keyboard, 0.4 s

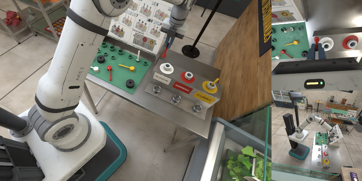R 208 446 558, 0 100 0, 89 0 -45, 8. Base. Camera 687, 7 85 52, 100 -9 0

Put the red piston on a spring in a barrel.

> d77 r11 s72 x8
